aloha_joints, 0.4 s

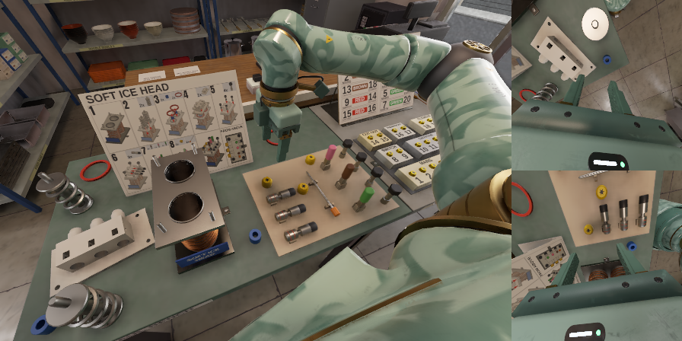R joints 100 61 -82 122 -127 120 120, 419 -267 197, 0 -1 -100, -98 18 0, 70. L joints 118 62 -98 121 -115 113 -124, 417 272 227, 1 0 -100, -56 83 0, 44. Torso joints 290. Base. Camera 150 -42 515, 54 -35 -76, -54 -84 0
[2.066, 1.080, -1.716, 2.113, -2.014, 1.973, -2.168, 0.40, 1.738, 1.067, -1.429, 2.124, -2.212, 2.097, 2.098, 0.64, 0.290, 0.000, 0.000, 0.000]

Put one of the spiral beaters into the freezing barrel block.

[1.965, 0.998, -1.662, 2.319, -2.023, 1.894, -1.849, 0.40, 1.562, 0.980, -1.457, 2.309, -2.312, 1.974, 2.308, 0.52, 0.290, 0.000, 0.000, 0.000]
